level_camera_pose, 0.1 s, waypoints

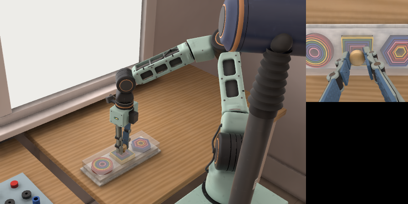R -56 897 1134, -1 100 1, 51 0 86, 28. Base. Camera 970, 3 52 85, 100 -7 0
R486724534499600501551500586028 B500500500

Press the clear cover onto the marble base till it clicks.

R486727534501600500552500586018 B500501500
